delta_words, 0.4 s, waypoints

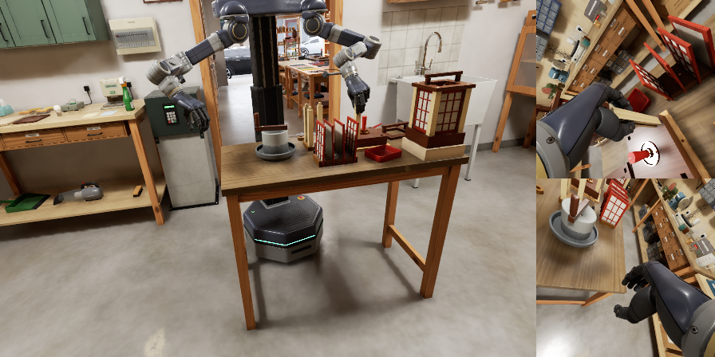R -293 300 1124, 0 100 0, 96 0 -29, 43, tips 15 18 124, 21 76 125, 4 77 125, -12 77 122, -27 79 109. L 363 321 1285, 19 98 1, -17 2 99, 17, tips 15 -28 124, 24 -59 125, 6 -59 126, -10 -43 56, -22 -41 51. Base. Camera 1303, -3 43 90, 100 8 0

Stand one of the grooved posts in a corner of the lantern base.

R right 0 ccw 1 close 1t500500500i500501500m500499500r500500500l500500500 L up 10 tipaway 0 open 11t500506500i500492500m500492500r501501500l500500500 B500500500
